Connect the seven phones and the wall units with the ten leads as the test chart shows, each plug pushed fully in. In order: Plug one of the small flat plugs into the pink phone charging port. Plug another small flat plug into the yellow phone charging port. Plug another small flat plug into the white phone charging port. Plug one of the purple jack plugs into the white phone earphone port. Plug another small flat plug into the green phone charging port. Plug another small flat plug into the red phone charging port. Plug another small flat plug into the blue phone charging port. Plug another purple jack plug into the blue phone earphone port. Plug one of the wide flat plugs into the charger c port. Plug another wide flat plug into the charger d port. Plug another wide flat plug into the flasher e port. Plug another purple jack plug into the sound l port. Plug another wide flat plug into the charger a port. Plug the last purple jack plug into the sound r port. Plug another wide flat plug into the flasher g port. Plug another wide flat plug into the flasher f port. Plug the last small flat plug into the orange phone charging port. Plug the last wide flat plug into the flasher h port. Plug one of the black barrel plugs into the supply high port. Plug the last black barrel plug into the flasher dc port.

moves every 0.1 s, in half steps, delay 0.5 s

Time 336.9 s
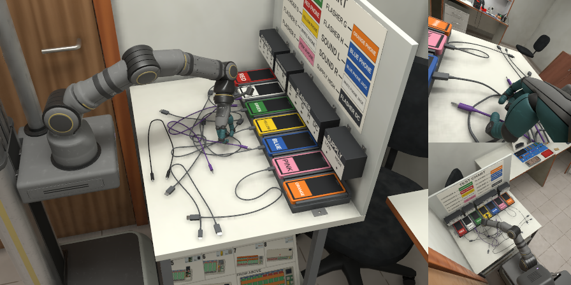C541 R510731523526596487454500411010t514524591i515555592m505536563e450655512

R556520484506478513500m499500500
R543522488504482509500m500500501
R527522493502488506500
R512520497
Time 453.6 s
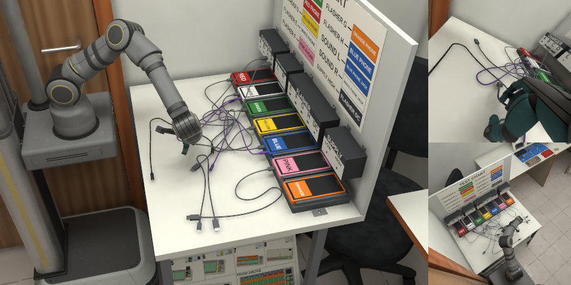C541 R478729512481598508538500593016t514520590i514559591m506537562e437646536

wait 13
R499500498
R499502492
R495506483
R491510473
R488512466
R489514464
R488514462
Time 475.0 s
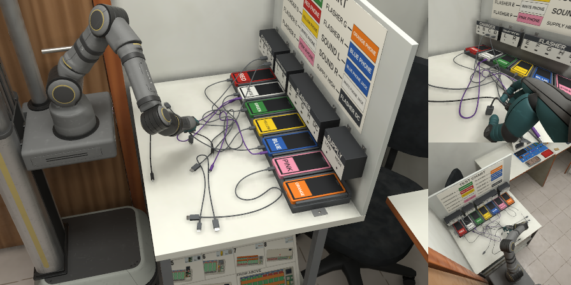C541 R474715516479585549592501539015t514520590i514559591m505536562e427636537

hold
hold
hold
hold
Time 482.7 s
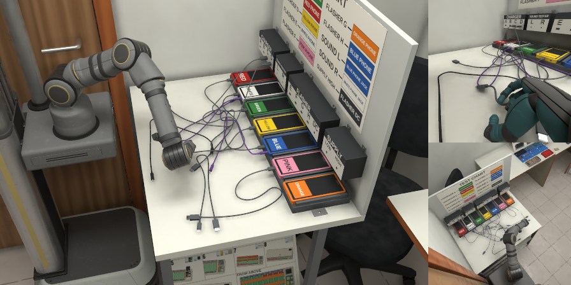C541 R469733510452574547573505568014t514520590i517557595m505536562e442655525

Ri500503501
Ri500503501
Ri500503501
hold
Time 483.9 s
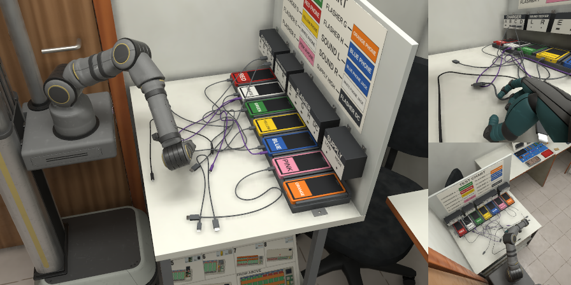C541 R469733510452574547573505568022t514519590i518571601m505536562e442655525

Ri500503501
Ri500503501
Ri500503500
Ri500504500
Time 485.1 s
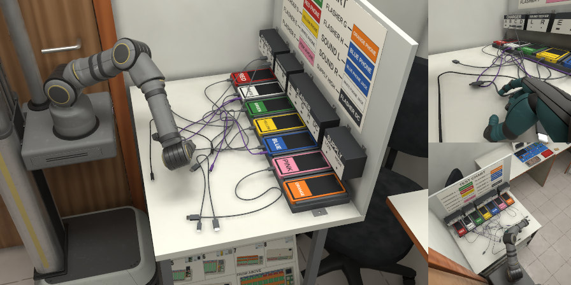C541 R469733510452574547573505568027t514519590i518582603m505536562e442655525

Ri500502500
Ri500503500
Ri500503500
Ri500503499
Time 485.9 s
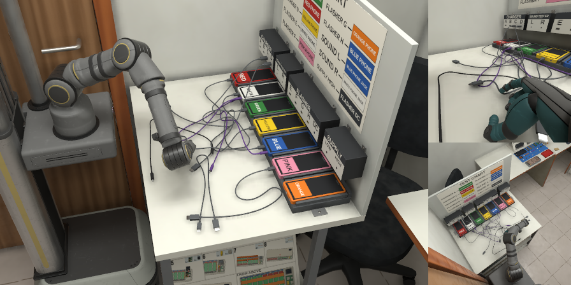C541 R469733510452574547573505568031t514519590i518589603m505536562e442655525

Ri500503499
Ri500503499
Ri500503498
hold
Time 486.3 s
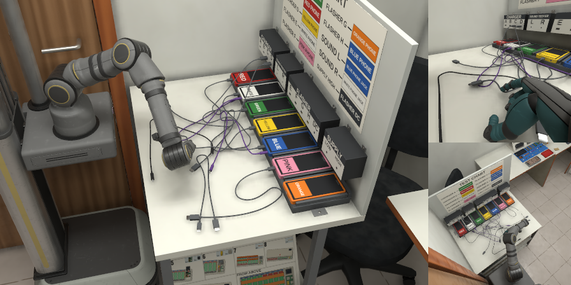C541 R469733510452574547573505568033t514519590i518593602m505536562e442655525

Ri499496502m499497500
Ri500490504m499499503
Rm500500504
Ri502489503m500500504
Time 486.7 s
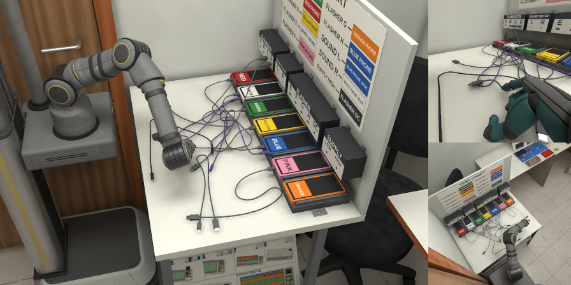C541 R469733510452574547573505568035t514519590i519597601m505536562e442655525

Ri503489503m500499503
Ri502489502m500499503
Ri500489501m500499503
Ri499489501m500499503
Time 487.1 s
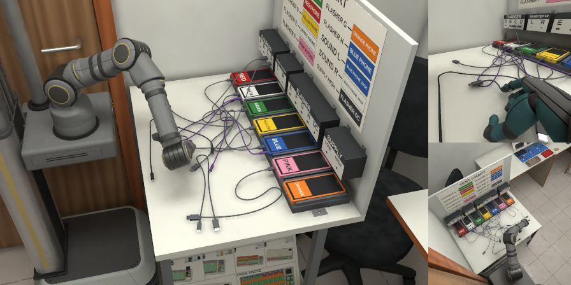C541 R469733510452574547573505568031t514519590i518591603m505535564e442655525

Ri499489500m500499503
Ri499490500m500499503
Ri499491500m500499503
Ri499492500m500499503
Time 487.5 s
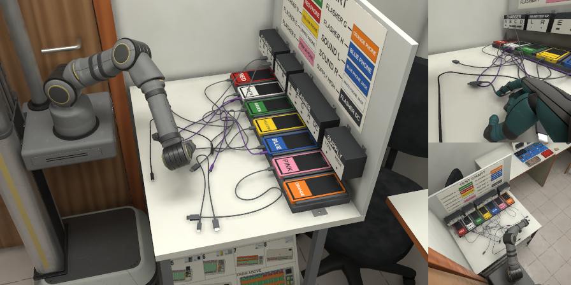C541 R469733510452574547573505568024t514519590i521577606m505534569e442655525

Ri499492499m500500503
Ri499491499m500500503
Ri499492499m500500503
Ri500492499m500500503
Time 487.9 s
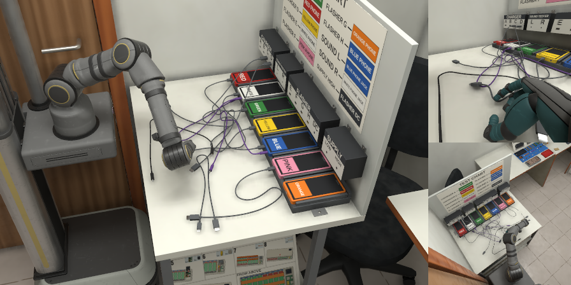C541 R469733510452574547573505568016t514520591i520564607m505533573e442655525

Ri500492498m500500503
Ri499492498m500500503
Ri499493498m500500503
Rm500500503
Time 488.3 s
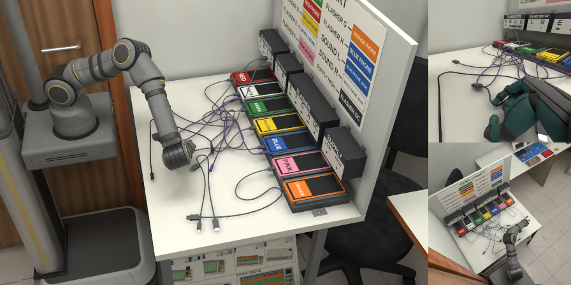C541 R469733510452574547573505568011t514520590i518553606m505532577e442655525

Ri500498499m500500503
Rm500500503
Rm500500503
R500502500m500500503
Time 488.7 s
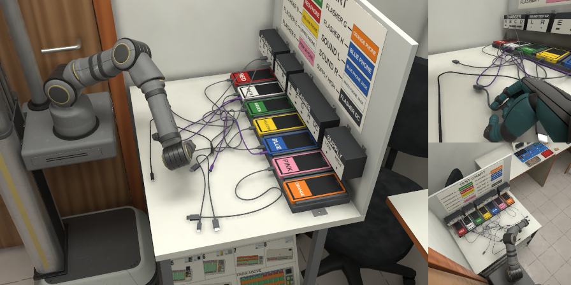C541 R469733510452574547573505568006t514520590i518544604m505532581e442655525

R500506500m500501503
Rm500501503
Rm500501503
Rm500501503
Rm500501503
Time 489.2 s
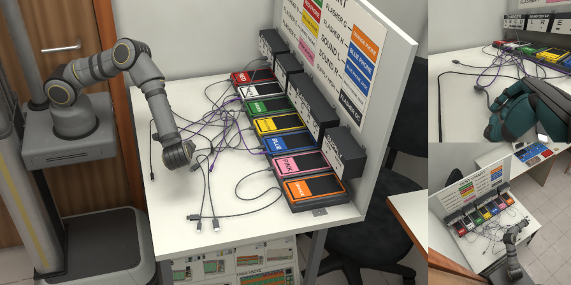C541 R469733510452574547573505568005t514520590i518542603m505532585e442655525

Rm499501503
Rm499501503
hold
hold
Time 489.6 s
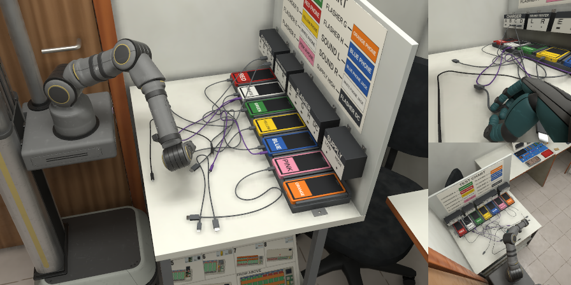C541 R469734510452574547573505568006t514519590i518542603m505533589e442656525

R502500504501492502500
R503498507503484503500
R503498512504474505500
R504500514507468506500
R503502516506466508500
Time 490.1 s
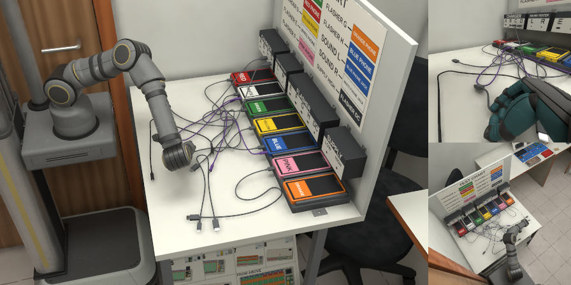C541 R469734510452574547573505568006t514519590i518542603m504535594e442656525

R503504516507466510500e510526493
R502506514506470508500e507520491
R500506511505476507500e503514488
R501508506e502510488
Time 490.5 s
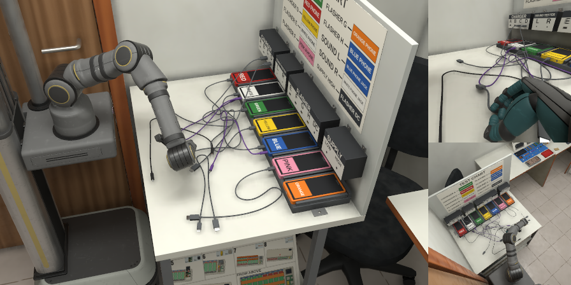C541 R469734511447573544568505573006t514519590i518542603m504535594e443657525

R499508503501494502500e500504489
R500508500
R501506502
hold
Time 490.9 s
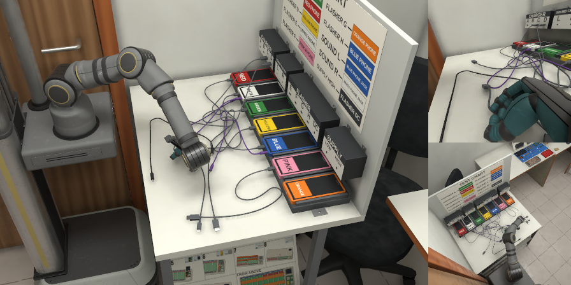C541 R469734513435568533550505587006t514519590i518542603m504535594e445662524

hold
hold
hold
hold
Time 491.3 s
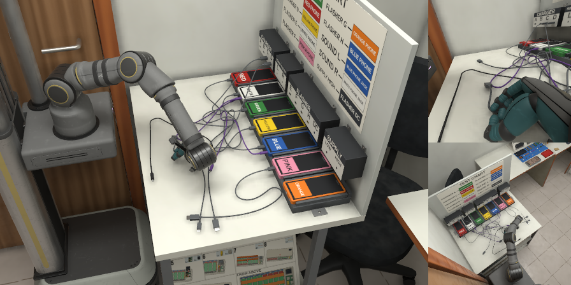C541 R469736514432567531546505589006t514519590i518542603m504535594e445663523

hold
Ri500510502
Ri499509501
Ri499517504
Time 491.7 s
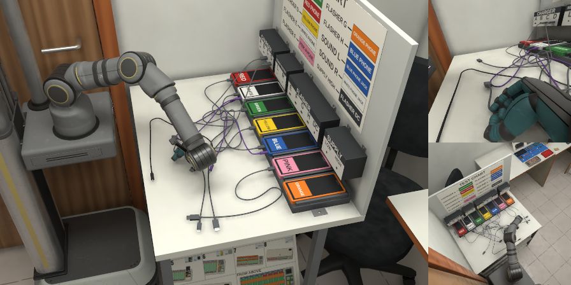C541 R469736514432567531546505589006t514519590i518542603m504535594e445663522

Ri500517503
Ri500517502
Ri500518500
Ri500518499
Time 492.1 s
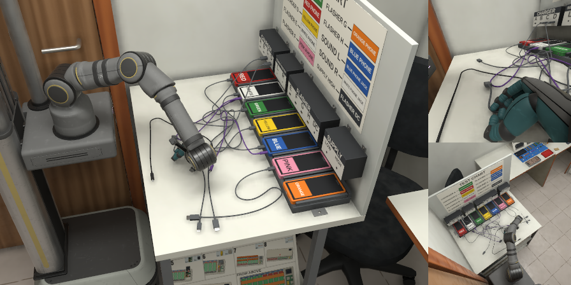C541 R469736514432567531546505589008t514519590i518546604m504535594e445663522

Ri500516498
hold
hold
hold
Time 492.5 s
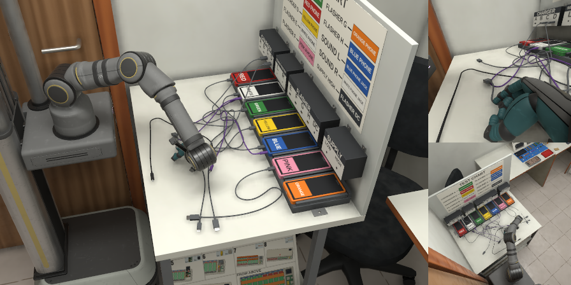C541 R469736514432567531546505589016t514519590i518562607m504535594e445663522

hold
hold
hold
hold
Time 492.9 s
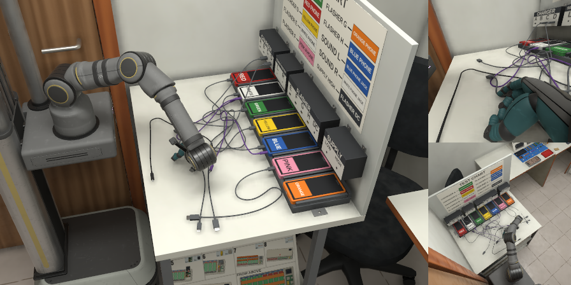C541 R469736514432567531546505589026t514519590i518581606m504535594e445663522

hold
hold
hold
hold
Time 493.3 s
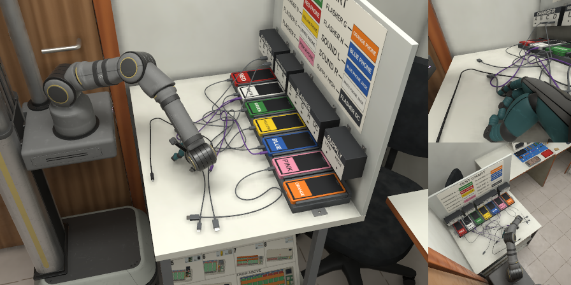C541 R469736514432567531546505589027t514519590i518583605m504535594e445663522

hold
hold
hold
hold
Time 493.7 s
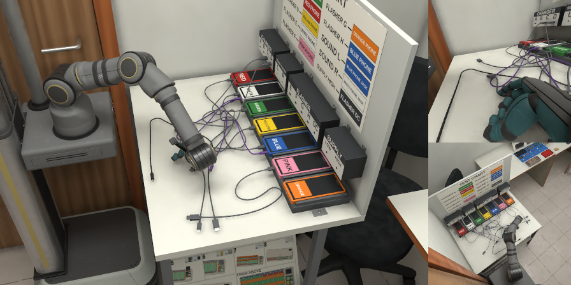C541 R469736514432567531546505589027t514519590i518583605m504535594e445663522

hold
hold
R499494498509500496500
R499490498516500491500
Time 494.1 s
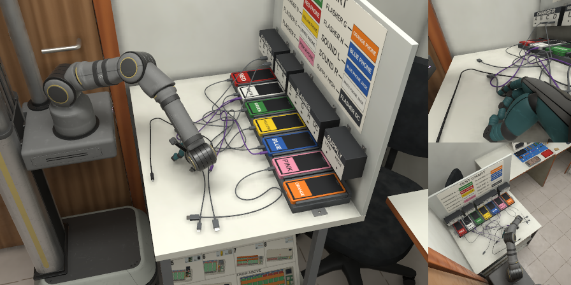C541 R469736514432567531546505589027t514519590i518583605m504535594e445663522

R499492498514500492500
hold
R500498500504500498500
hold
hold
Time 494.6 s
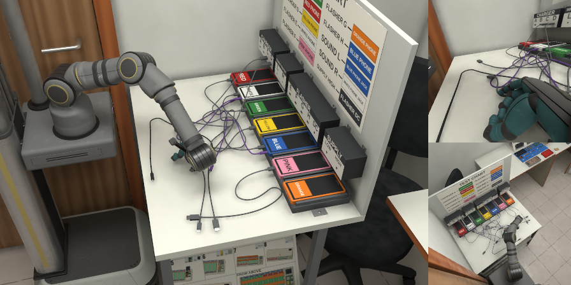C541 R469736514433567533546502589027t514519590i518583605m504535594e445663522

hold
Ri500492500
Ri500483501
Ri502488502
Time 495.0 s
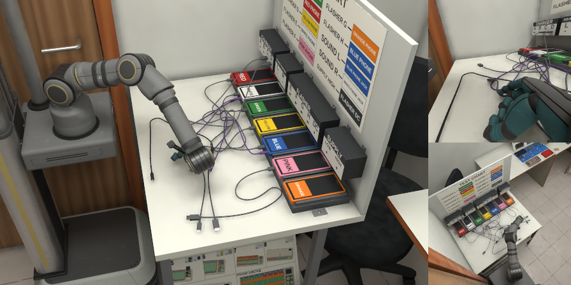C541 R469735514435567536546496589027t514519590i518583605m504535594e444664520

Ri501483499
Ri500483498
Ri499483497
Ri499486497
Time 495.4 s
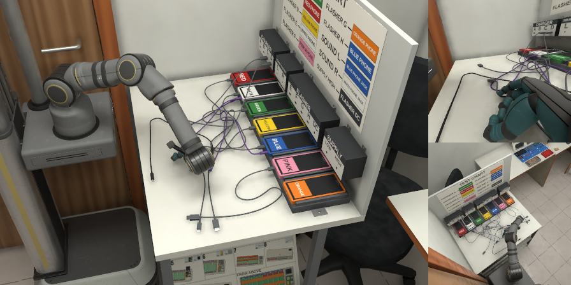C541 R469735514435567536546496589024t514519590i518578605m504535594e444664520

Ri499487497
Ri499488496
Ri499489496
hold
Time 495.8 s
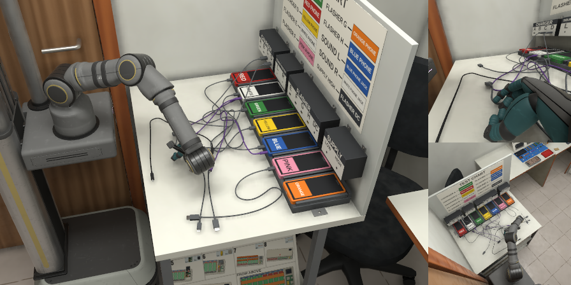C541 R469735514435567536546496589013t514520590i519555605m504534593e444664520

Ri499496498
hold
hold
hold
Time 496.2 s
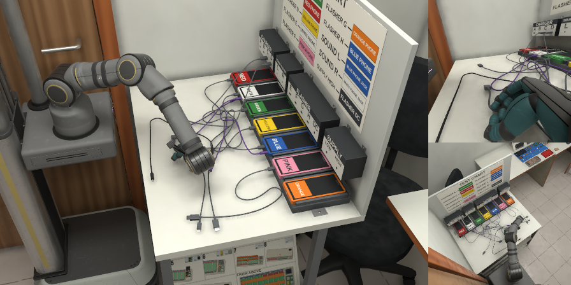C541 R469735514435567536546496589005t514520590i518541601m504534594e444664520

hold
R500504500
R500506500
R500510500
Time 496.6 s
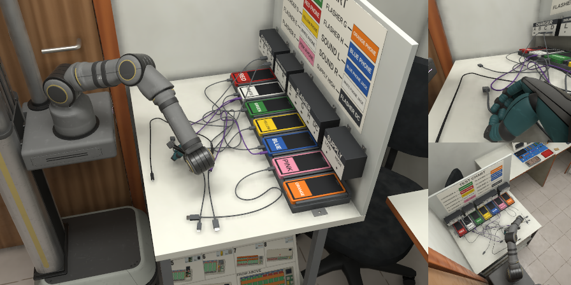C541 R469735514435567536546496589004t514520590i517538599m504534593e444664520

R500508500
R500508500
R500506500
hold
Rm501502502
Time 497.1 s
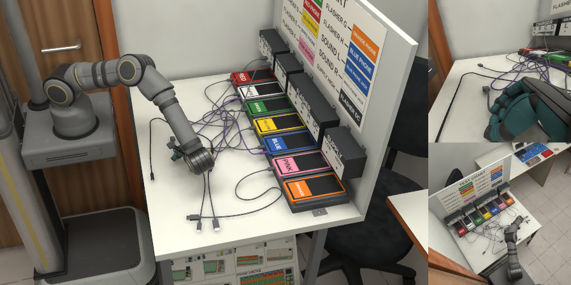C541 R469735514435567536546496589004t514520590i517538599m504534593e445664520

Rm501503503
Rm501503505
Rm501504505
Rm501504506
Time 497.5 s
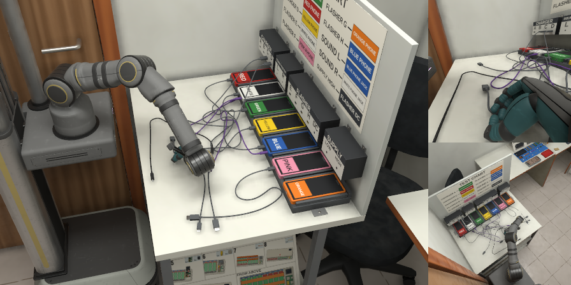C541 R469736514435567536546496589004t514520590i517538599m504534593e445665520

Rm500505506
Rm500506506
Ri501515506m500507505
Ri500514505m499507504
